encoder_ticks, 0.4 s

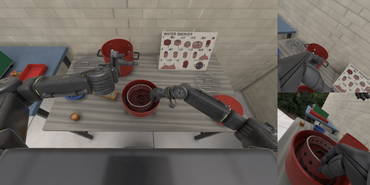R joints 26 44 -55 102 72 -41 -24, 430 -83 145, -6 22 -97, 50 85 17, 0, tips 13 33 104, 20 42 106, 5 44 104, -9 36 47, -18 35 43. L joints 63 44 -79 136 7 -81 164, 497 43 406, 56 -74 -37, -72 -66 22, 81, tips 13 10 103, 18 -89 104, 3 -89 105, -11 -90 102, -24 -88 86. Torso joints 800. Base. Head 0 59. Camera 121 0 754, 51 0 -86, 0 -100 0
2341,2546,1425,3212,2866,1576,1778,0,13,33,104,20,42,106,5,44,104,-9,36,47,-18,35,43,2759,2544,1148,3592,2131,1125,3909,81,13,10,103,18,-89,104,3,-89,105,-11,-90,102,-24,-88,86,800,0,0,2048,2049,2720

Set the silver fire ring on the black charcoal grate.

2327,2540,1421,3180,2885,1599,1735,0,23,76,71,13,19,92,3,21,86,-9,35,47,-18,35,43,2759,2544,1148,3592,2130,1125,3909,81,13,10,103,18,-89,104,3,-89,105,-11,-90,102,-24,-88,86,800,0,0,2048,2047,2720
